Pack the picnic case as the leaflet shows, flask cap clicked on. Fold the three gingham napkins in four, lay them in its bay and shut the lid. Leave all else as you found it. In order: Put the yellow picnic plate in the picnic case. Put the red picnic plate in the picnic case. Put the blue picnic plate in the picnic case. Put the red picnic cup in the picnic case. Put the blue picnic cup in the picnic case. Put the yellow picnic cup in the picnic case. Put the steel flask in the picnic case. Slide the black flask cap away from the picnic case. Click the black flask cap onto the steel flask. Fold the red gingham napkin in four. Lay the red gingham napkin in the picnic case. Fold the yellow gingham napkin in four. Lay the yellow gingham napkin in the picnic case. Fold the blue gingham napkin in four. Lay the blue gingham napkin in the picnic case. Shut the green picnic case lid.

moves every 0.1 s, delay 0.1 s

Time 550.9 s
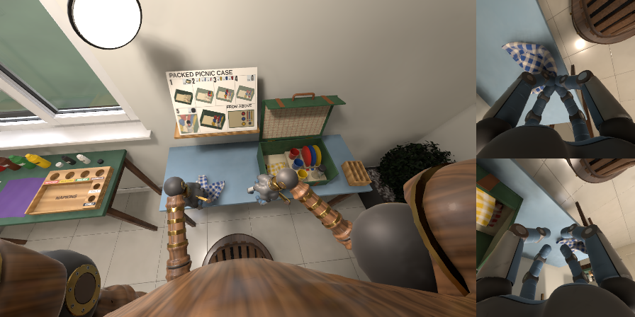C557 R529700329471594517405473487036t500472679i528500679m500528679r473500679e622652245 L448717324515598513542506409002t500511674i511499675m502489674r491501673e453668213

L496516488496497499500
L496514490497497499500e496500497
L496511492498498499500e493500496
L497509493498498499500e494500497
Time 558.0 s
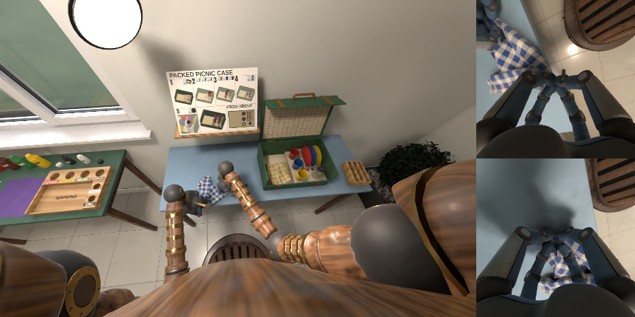C557 R487742349500600500410500456022t500479679i520500679m500521679r479500679e544670261 L446728316517598507548498412002t500511674i511499675m502489674r491501673e453667209

hold
hold
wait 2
R501497499t500497500i503500500m500503500r497500500
R501495500t500493500i507500500m500507500r493500500
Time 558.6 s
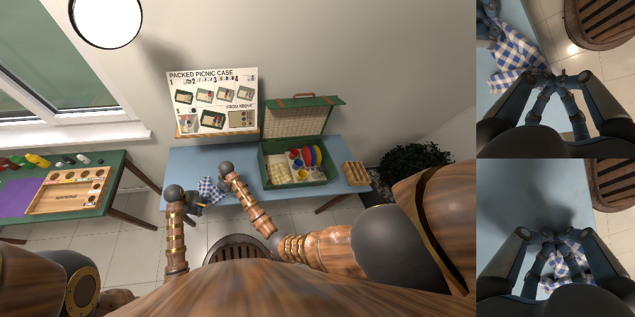C557 R488742348500600500410500456023t500479679i520500679m500521679r479500679e545670261 L446728316517598507548498412002t500511674i511499675m502489674r491501673e453667209

R501492500
R502489500
R503486501
R502484501500500501500
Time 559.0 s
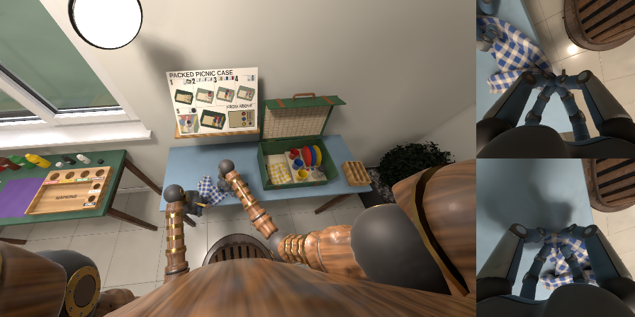C557 R488739349500600500410500456035t500472679i527500679m500527679r473500679e545670261 L446728316517598507548498412002t500511674i511499675m502489674r491501673e453667209

R502483501
R502483501
R502485501
R502488500
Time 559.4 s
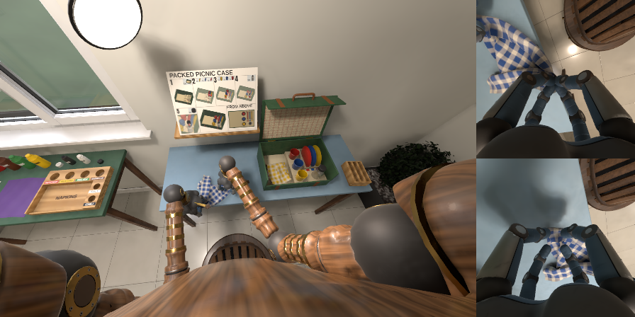C557 R489731350499600500410499456036t500472679i527500679m500528679r473500679e545670261 L446728316517598507548498412002t500511674i511499675m502489674r491501673e453667209

R501491500
R501493500
R501496500500501501500
hold
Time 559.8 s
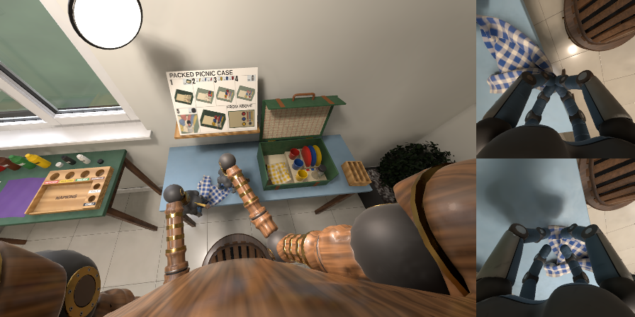C557 R490727350499600500410499456036t500472679i527500679m500528679r473500679e544670262 L446728316517598507548498412002t500511674i511499675m502489674r491501673e453667209

R501500499500500500500
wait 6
R500499499
hold
hold
hold
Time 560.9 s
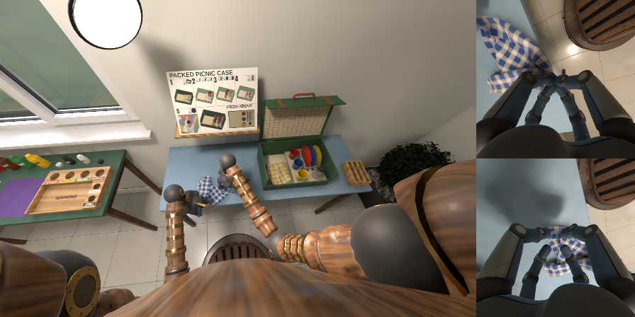C557 R490727350499600500410499456036t500472679i527500679m500528679r473500679e544670262 L446728316517598507548498412002t500511674i511499675m502489674r491501673e453667209

R500501499m500499500r501500500
R499504499500499500500t500506497i491500496m500491496r509500496
R498507498500498500500t500502500i498500500m500498500r502500500
R497509498500498500500t500504499i494500498m500494498r506500498
R496512497500498500500t500510495i485500492m500485492r515500492
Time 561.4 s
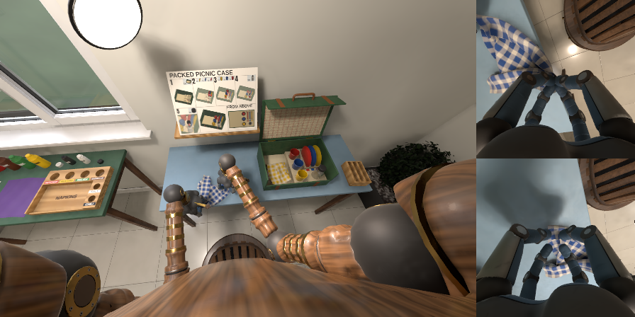C557 R489729350499600500411499455028t500476677i523500677m500523677r477500677e544670262 L446728316517598507548498412002t500511674i511499675m502489674r491501673e453667209

R496514497500498499500t500499500i501500500m500500501r499500500
R495515497500497499500t500504498i494500497m500494497r506500497e494500498
R495514497501497500500t500495504i509500506m500509506r490500506e495500498
R496512497501498500500t500500501i500500501m500499500r500500501
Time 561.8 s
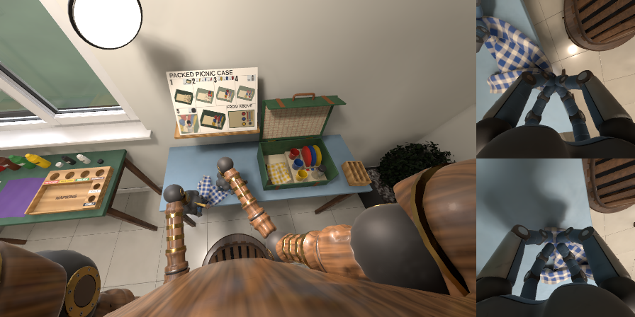C557 R487735349500600499412499452020t500479676i518500675m500518675r482500675e542669261 L446728316517598507548498412002t500511674i511499675m502489674r491501673e453667209

R497510497500498500500t500505497i492500496m500491495r508500496
R497507498500498500500t500498501i504500502m500504502r496500502
R499505498
R500502499m500510505
